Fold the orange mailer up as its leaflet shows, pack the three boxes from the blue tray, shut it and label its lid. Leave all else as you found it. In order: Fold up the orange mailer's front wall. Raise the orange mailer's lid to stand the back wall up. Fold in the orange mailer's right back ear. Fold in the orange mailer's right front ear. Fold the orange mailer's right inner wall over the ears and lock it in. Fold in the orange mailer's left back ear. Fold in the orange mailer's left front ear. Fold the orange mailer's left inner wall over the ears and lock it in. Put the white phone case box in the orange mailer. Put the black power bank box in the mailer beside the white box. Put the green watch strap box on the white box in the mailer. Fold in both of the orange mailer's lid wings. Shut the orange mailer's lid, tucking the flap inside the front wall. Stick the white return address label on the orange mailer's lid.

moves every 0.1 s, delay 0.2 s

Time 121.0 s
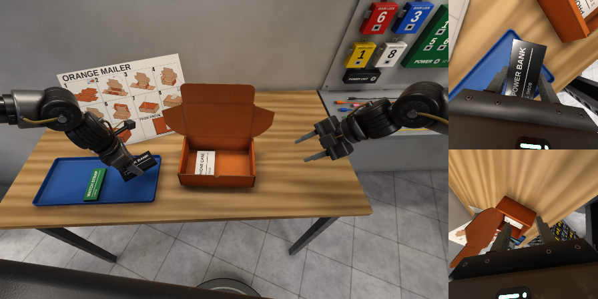C552 R558634352443580518543547423051e634561292 L427653350523596513564495423060e367555311 E507553

L523490505499482499500e515497514
L524491506499482499500e519494517
L528491506499481499500
L534492506499482499500
L541494507500483500500
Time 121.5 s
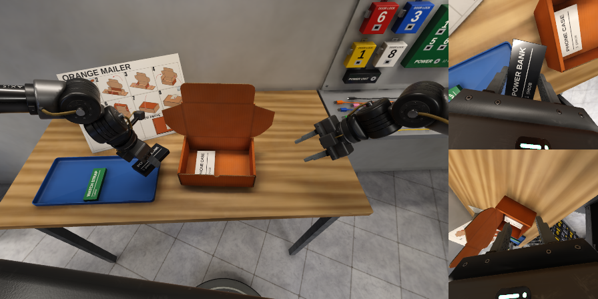C552 R558634352443580518543547423051e634561292 L440648354520596519586492449060e376553319 E507553

L548497507500485502500
L551498506500487503500
L552499506500489503500
L553499506500490503500
L552499506501490504500e567497518
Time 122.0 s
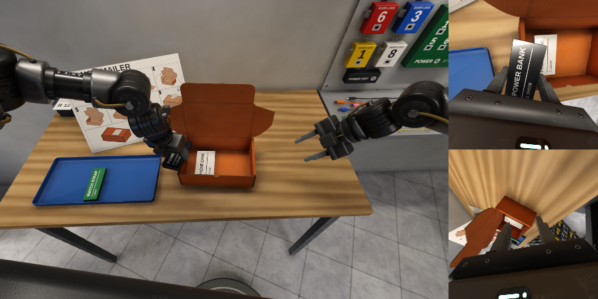C552 R558634352443580518543547423051e634561292 L465646357511597522596495474060e402554334 E507553

L552500505501489504500
L553500505501489503500
L552502505500490503500
L545513505500492502500
L538526505501494500500
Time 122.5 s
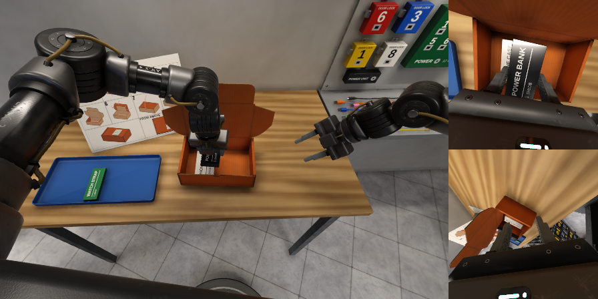C552 R558634352443580518543547423051e634561292 L493647360500597524600502493060e438555339 E507553

L523536504501497498500
L510539502
L501538501
L499532500
L499522500
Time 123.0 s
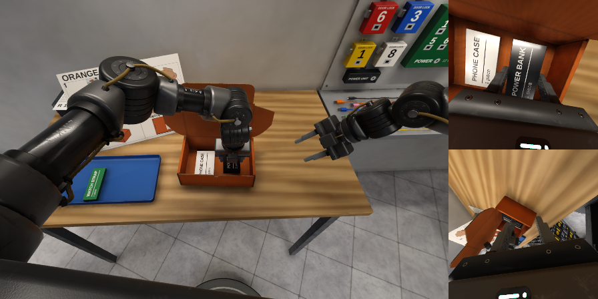C552 R558634352443580518543547423051e634561292 L505665362500597524600501499060e452568336 E507553

L500512499
L499505500
hold
hold
hold
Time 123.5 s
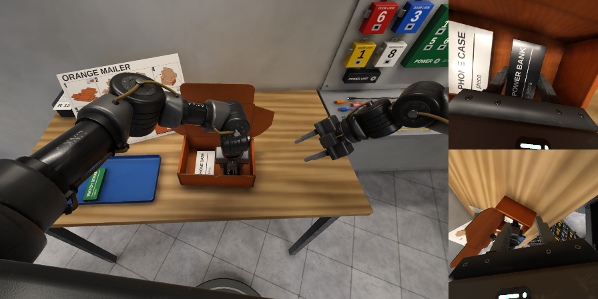C552 R558634352443580518543548423051e634561292 L505671362500597524600500498060e453573335 E507553

L499501500500500500511
hold
hold
hold
L500496499
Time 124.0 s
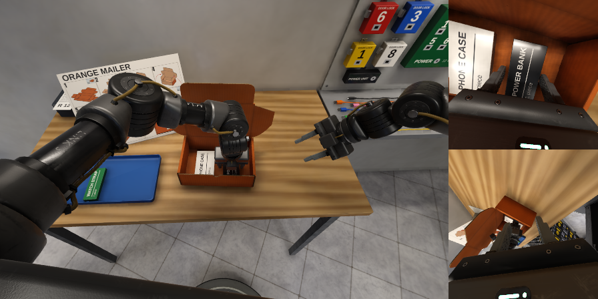C552 R558634352443580518543547423051e634561292 L504671362500597524600500498071e452573335 E507553

L500476499e498480505
L497456499500500501500
L489446498500500503500
L479451495500499504500e486460507
L464466496500499504500e476464506
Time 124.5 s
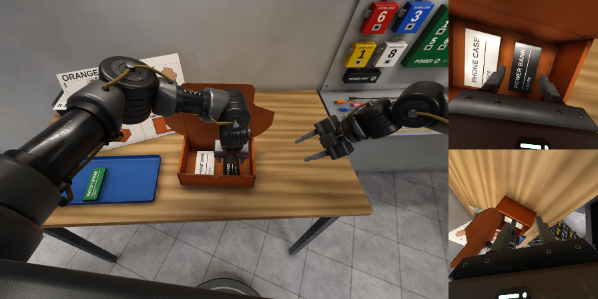C552 R558634352443580518543547423051e634561292 L502656362499597525600502498071e450562338 E507553

Re500498500 L451482497e462476505
L445494497499499502500e453489503
L442498497e449494500
L443499498e448494498
L444499497500500501500
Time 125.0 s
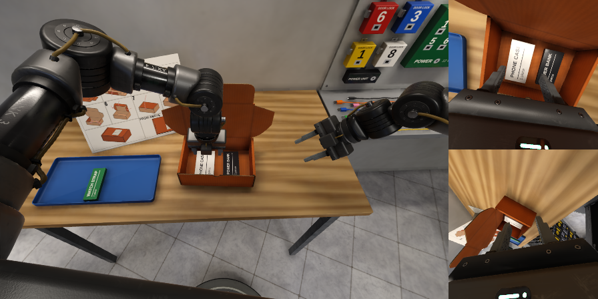C552 R558634352443580518543547423051e634561292 L475647359494597524600506500071e429551339 E507553

L445499496
L444499496500499501500
L445500495
L444501493500499500500
L445502490500499499500
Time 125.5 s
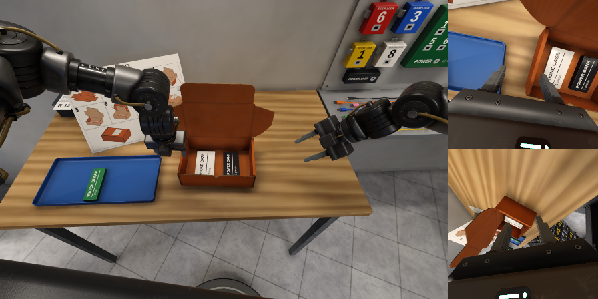C552 R558634352443580518543547423051e634561292 L445647357493597525600507500071e401549333 E507553

L446503488500499499497
L446504487500499498500
L446504487500498498500
L446504487500498498500
L447504487
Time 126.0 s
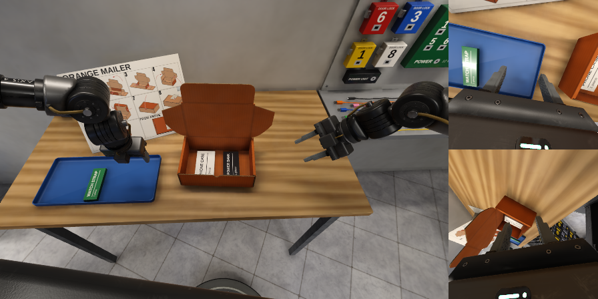C552 R558634352443580518543547423051e634561292 L419648352495597524600505503068e372551316 E507553

L447504487500499498500
L446504487500499498500
L446504487500498498500
L450503487
L470502492500499499500
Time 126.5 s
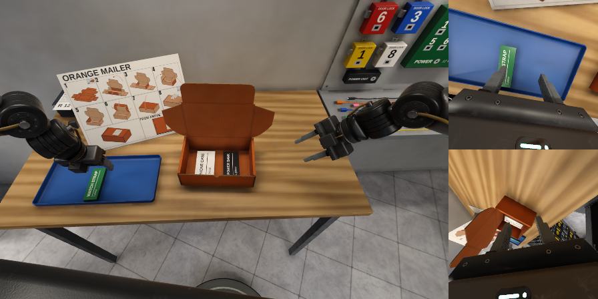C552 R558634352443580518543547423051e634561292 L387651344498597524600501505068e352553292 E507553

L490501498
L500500501
hold
hold
hold
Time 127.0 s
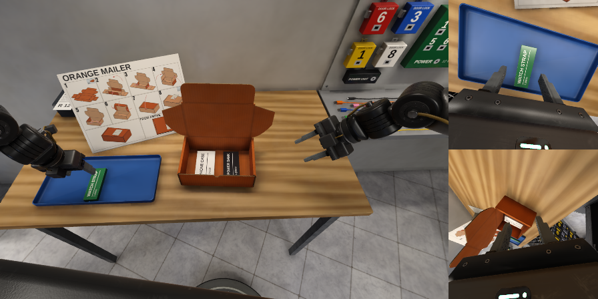C552 R558634352443580518543547423051e634561292 L382651342499597524600500506068e348553285 E507553

L504520500500499500494e505504511
L507539502e511512520
L506541502500499500500e511513519
L503532501501499500495e508512512
L500524499e505510507
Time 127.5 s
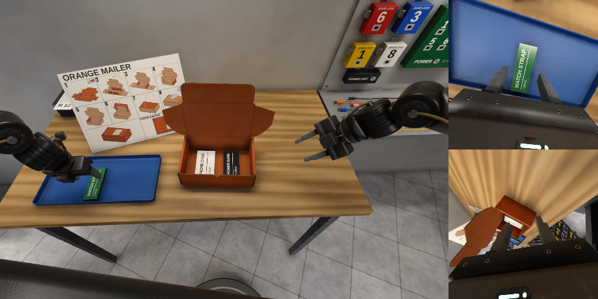C552 R558634352443580518543547423051e634561292 L384663343498597524600500507062e352557291 E507553

L500517499e504509505
L500509499
hold
hold
L500499500500500500494
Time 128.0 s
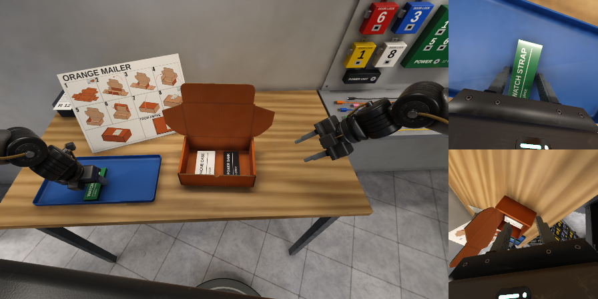C552 R558634352443580518543547423051e634561292 L384671343498597525600500508057e354560294 E507553

hold
hold
hold
L500500500500500500494
hold
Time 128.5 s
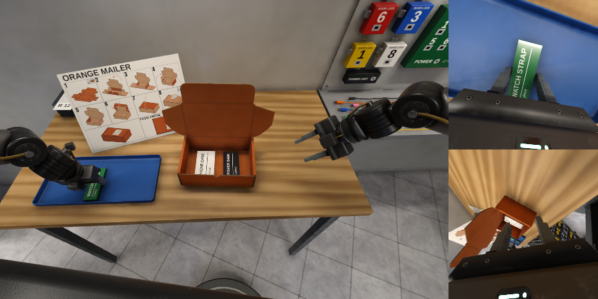C552 R558634352443580518543547423051e634561292 L384671343498597525600500508051e354560294 E507553

L500500500500500500494
hold
L500498500
L500489500
L500478500
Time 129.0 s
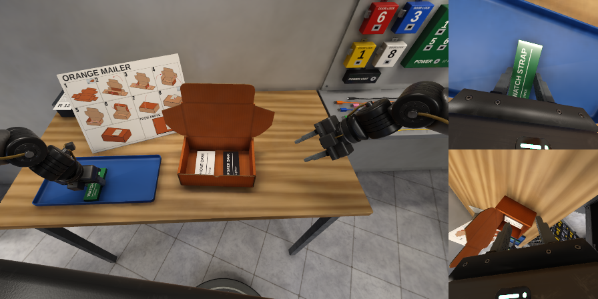C552 R558634352443580518543547423051e634561292 L384671343498597525600500508044e354560294 E507553

L500472500
L500473499
L500483499
hold
hold
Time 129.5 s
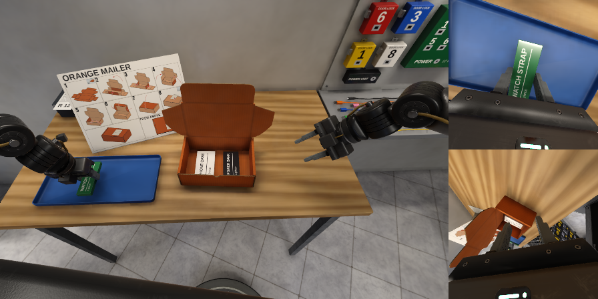C552 R558634352443580518543548423051e634561292 L384659343498597525600500508044e351555289 E507553

hold
hold
hold
L521495504500501501500
L542490509
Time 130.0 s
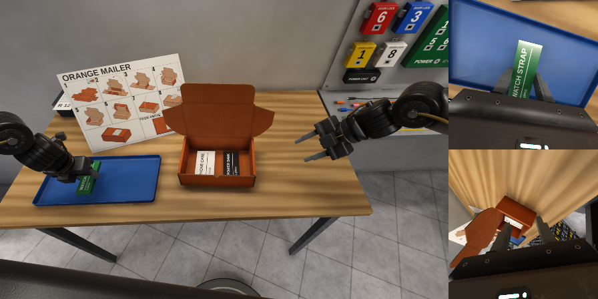C552 R558634352443580518543547423051e634561292 L384659343498597525600500508044e351555289 E507553

L553488512499502502500e527494543
L553489511499502502500
L552488510500502502500
L552488510500502502500
L550489509
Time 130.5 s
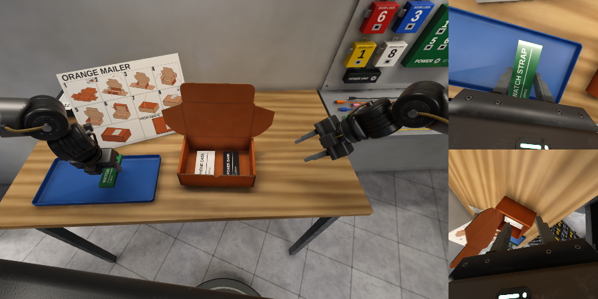C552 R558634352443580518543547423051e634561292 L409653348496597524600503505044e364553309 E507553

L551489510499501502500
L551489511499502502500e548492535
L552489511e549491531
L551492510500501501500e549495527
L551495510500502500500e548498523
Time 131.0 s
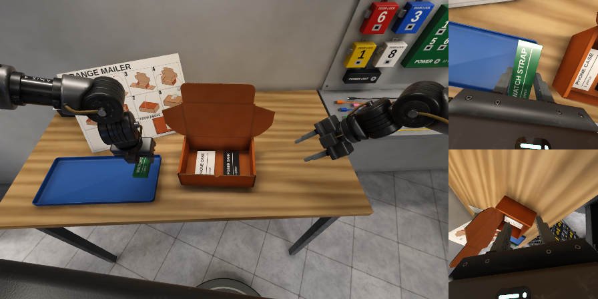C552 R558634352443580518543547423051e634561292 L437648354494597523600506502044e389550328 E507553

L552497510e548501519
L553500510500501498500e547501516
L553501510501501498500e546502513
L551504510501502498500
L545517509500502497500
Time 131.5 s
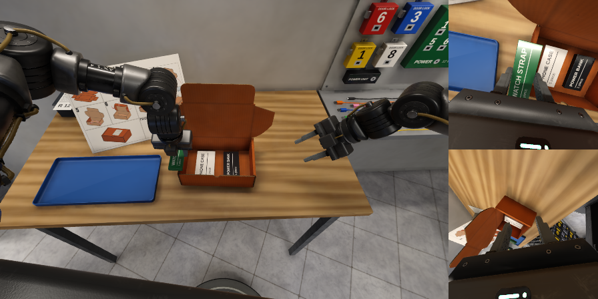C552 R558634352443580518543547423051e634561292 L464647360495597524600505500044e415550337 E507553

L534530507500501496500
L519538504
L507537502501500498500
L500523500
L499508500
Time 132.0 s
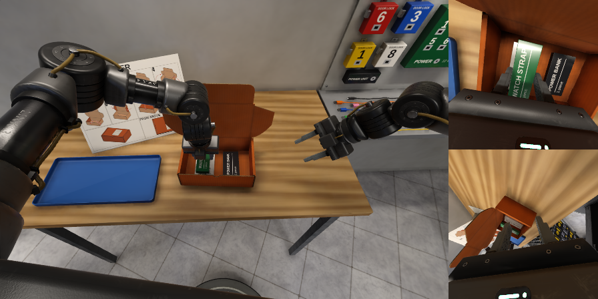C552 R558634352443580518543547423051e634561292 L480662363500597524600501498044e428563338 E507553

hold
hold
hold
L499502500
L499504500
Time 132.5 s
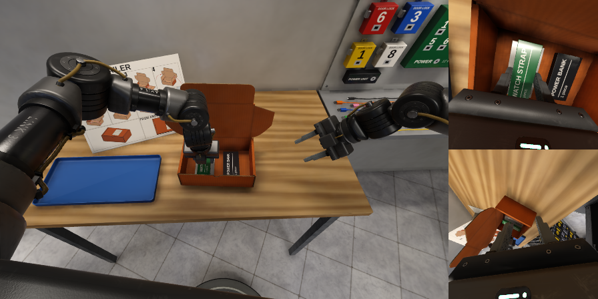C552 R558634352443580518543547423051e634561292 L480664363500597524600500498044e428564338 E507553

L500506499
L500505499
L500505500
L500505501
L500506500
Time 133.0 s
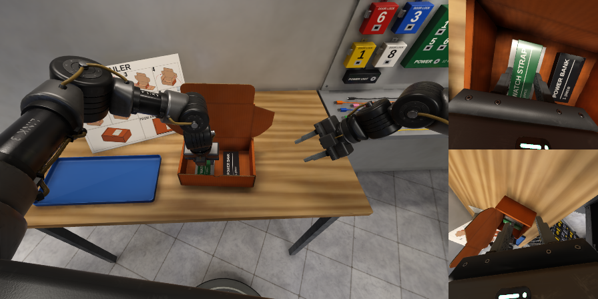C552 R558634352443580518543547423051e634561292 L480666363500597524600500498044e428566338 E507553

L500506499
L500499500
hold
L500500500
hold
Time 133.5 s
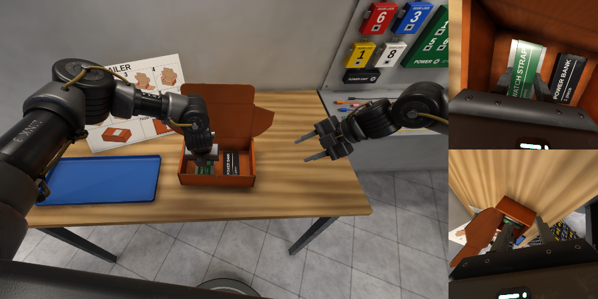C552 R558634352443580518543547423051e634561292 L480667363500597524600500498044e429567338 E507553

hold
hold
R497497505497504505500 L500500500500500500511
R493495511493509511500 L500496500
R492495513492511513500 L499478500
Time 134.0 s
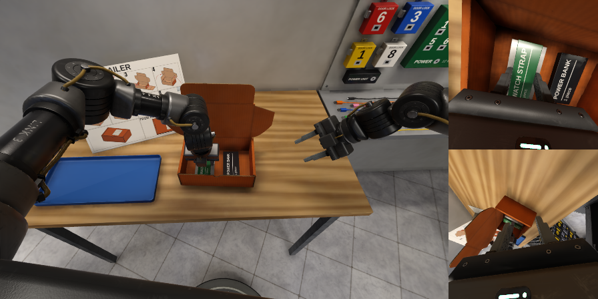C552 R558633353441579518540547422051e634562292 L480667363500597524600500498044e429567338 E507553

R492495513493510513500 L496458499499500501500
R492494513493510513500 L489452496498497500500
R492493513492511513500 L482458492496494498500
R492494513492511513500 L480471492494491494500
R492494514492511513500 L481481494493489491500
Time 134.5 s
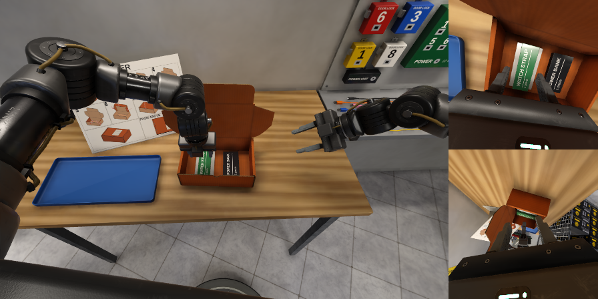C552 R553630360427566520513541410051e632568292 L476649361500598522600499502055e421555339 E507553

R492494515493510513500 L483489494492488489500
R493494515493510513500 L485490495492487489500
R494494514492511513500 L485491495492487489500
R494494514492511513500 L486491495492488488500
R493494513492511513500 L485491496492488488500e466501486
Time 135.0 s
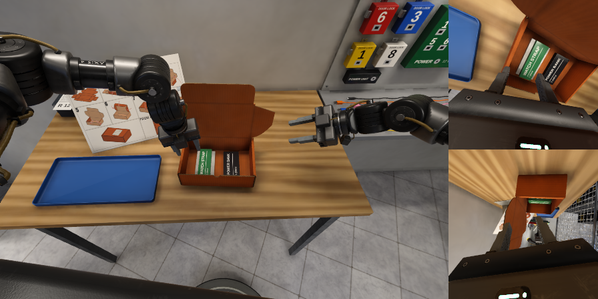C552 R550627368418550527486527405051e630576291 L467642358515598510595482525055e402554334 E507553

R493494514493511513500 L485491498492487488500e468500486
R494494515493511513500e495516498 L486492499493488488500
R494495514492510513500 L487492499493488488500
R494492515493510513500 L487491501492488489500
R495496513493510512500 L486493501492488489500
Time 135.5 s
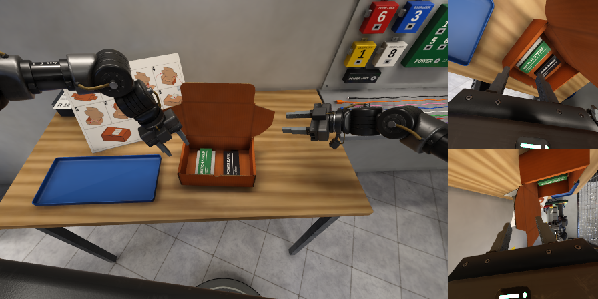C552 R546624376414533538462505408051e627584290 L459637357537593502579467551055e384555325 E507553

R497496508496507507500 L487492504493488488500
L487493505493488488500
R500499500500500501500 L487493505492487489500
L488492505492487489500
R500500500500500500500 L488492506493488488500
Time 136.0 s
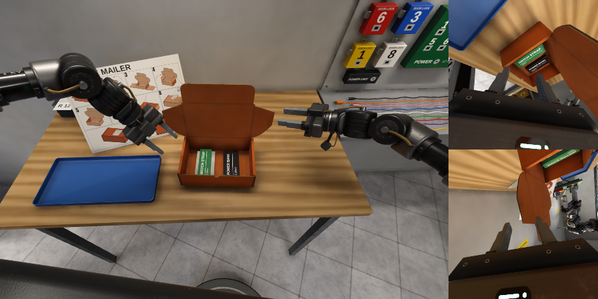C552 R545623379414527543454496411051e626589289 L453633359554584500560462570055e373558317 E507553

L487493507493488488500
L487493507493488489500
L487493507493488489500
L487492507493488488500
L487492507493488488500
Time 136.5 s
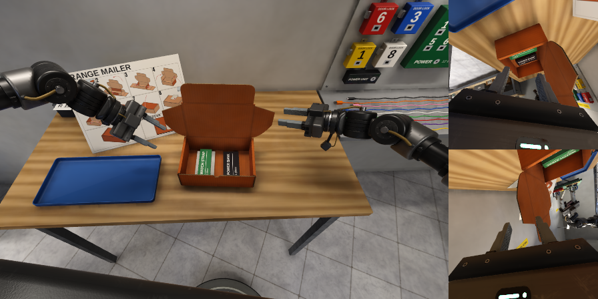C552 R545623379414527543454496411051e626589289 L446629363570571504534462586055e365562308 E507553

L488493507492487488500
L488493508492487488500
L490493509493488489500
L492494510493488489500
L494495510493488488500
